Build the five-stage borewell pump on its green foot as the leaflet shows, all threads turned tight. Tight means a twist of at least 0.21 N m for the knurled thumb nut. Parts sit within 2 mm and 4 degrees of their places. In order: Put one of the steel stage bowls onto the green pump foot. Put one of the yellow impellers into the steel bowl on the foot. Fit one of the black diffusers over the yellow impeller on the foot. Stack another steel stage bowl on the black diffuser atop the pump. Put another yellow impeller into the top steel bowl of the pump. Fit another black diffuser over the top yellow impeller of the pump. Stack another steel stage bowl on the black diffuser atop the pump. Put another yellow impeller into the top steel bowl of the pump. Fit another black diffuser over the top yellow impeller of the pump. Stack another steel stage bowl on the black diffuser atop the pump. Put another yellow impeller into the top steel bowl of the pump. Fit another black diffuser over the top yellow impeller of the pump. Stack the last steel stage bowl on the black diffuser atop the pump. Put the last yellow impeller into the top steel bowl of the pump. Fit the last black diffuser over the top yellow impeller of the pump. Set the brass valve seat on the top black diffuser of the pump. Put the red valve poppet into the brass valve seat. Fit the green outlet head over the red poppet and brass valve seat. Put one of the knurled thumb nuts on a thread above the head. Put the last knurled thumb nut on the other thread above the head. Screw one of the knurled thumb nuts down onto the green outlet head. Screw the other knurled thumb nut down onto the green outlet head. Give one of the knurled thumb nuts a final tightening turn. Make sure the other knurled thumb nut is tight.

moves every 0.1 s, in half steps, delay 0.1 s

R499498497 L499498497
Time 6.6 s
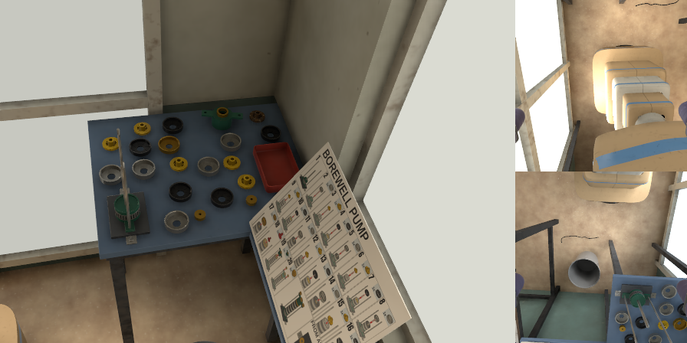C548 R396659390500600500472500596126t500426646i500574647e350613351 L367667447500600500529500404126t500575646i500426647e315607466

L511514504
L532542512t500499500i500501500e525512525
L546562519t500488500i500512500e536520531
L556572522
R497498497 L560578524t500489500i500511500
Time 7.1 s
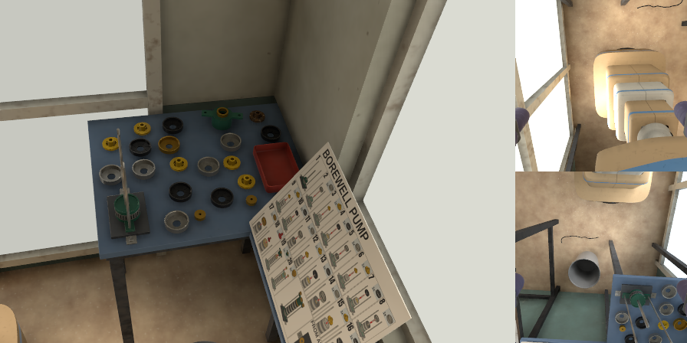C548 R396659390500600500472500596126t500426646i500574647e351613351 L377680451499600500528500404112t500565646i500436647e324612471

L560576524t500493500i500511500
L558574523500506494500t500494500i500511500
L558578523502514488500t500495500i500511500
L557578525504520482500t500494500i500511500
L557578525505524478500t500493500i500511500
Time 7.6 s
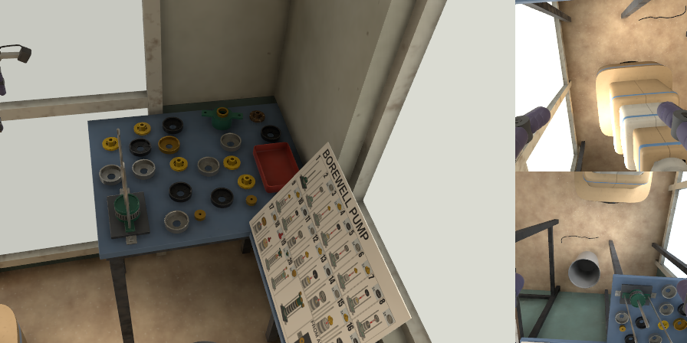C548 R396659390500600500472500596126t500426646i500574647e350613350 L393702458505600501520500402087t500555646i500451647e337622478

L557576525503526478500t500492500i500504500e533550540
L557576525503526478500t500492500i500505500e534558543
L558578528501526477500t500492500e531566546
L559578526501526477500t500503500i500502500e527568545
L557578525499526477500t500495500i500516498e526576544
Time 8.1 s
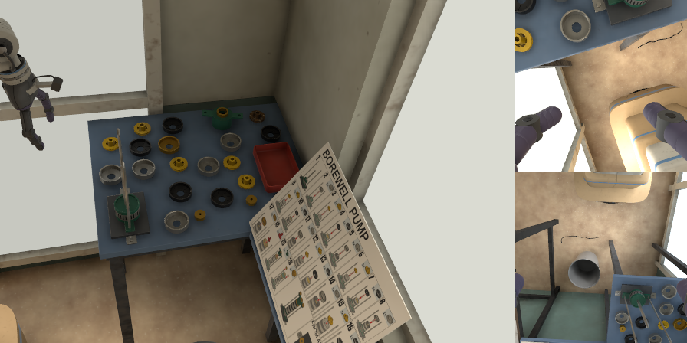C548 R396659390500600500472500596126t500426646i500574647e350613350 L410724466523597499496500400069t500544647i500459647e346638489

L556576527499526477500t500498500i500501500e518574542
L556576529499526479500i500498500
L556576529497526478500t500498499
L556576527497526478500
L553572526496524480500
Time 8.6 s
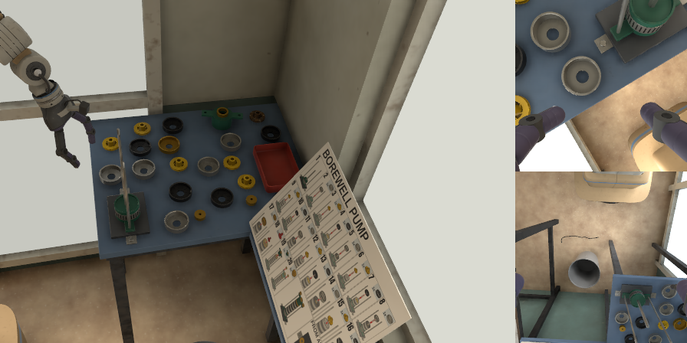C548 R396659390500600500472500596126t500426646i500574647e350613350 L426745473539591488472500404064t500541646i500461647e351657497

L545560523495522482500
L534546518496516486500
L522528511497510491500
hold
L500498500501502496500
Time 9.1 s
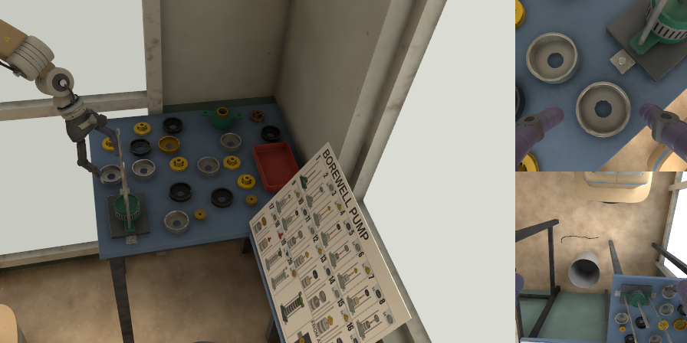C548 R396659390500600500472500596126t500426646i500574647e350613350 L435757477545587480460499409064t500540646i500460647e353668497

hold
hold
L499508496
L498526493498498499500
L498532493
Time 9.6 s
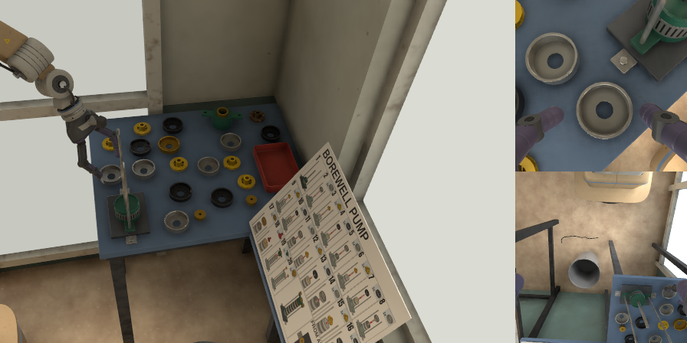C548 R396659390500600500472500596126t500426646i500574647e350613350 L435760477546586480460500409064t500540646i500460647e354670497

L497528495t500499500i500501500
L497520497t500495500i500505500
L499514497
L499508497t500495500i500505500
Lt500495500i500505500
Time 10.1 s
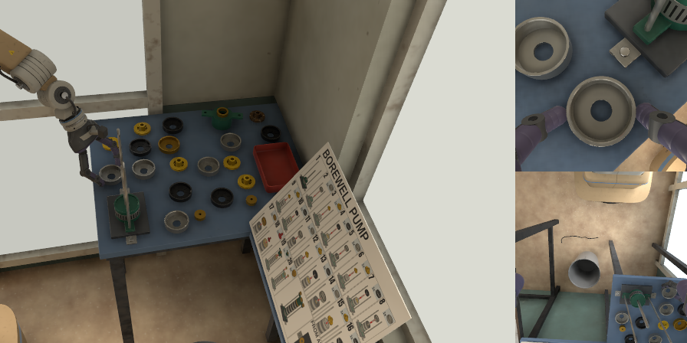C548 R396659390500600500472500596126t500426646i500574647e350613350 L435766476546586479460500408055t500536646i500464647e355674497

Lt500499500i500502500
Lt500495499i500509498
Lt500490498i500516496
Lt500487498i500519496
hold
Lt500487497i500519496
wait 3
L497494497
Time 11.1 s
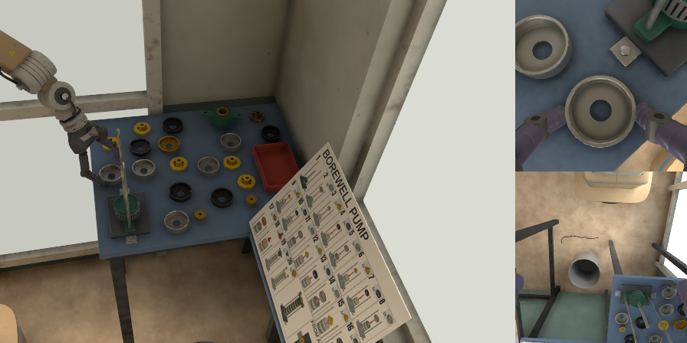C548 R396659390500600500472500596126t500426646i500574647e350613350 L435766476546586479460500408051t500534646i500466646e354675497

L497492497
L497494497
hold
hold
L499482497
L497464497
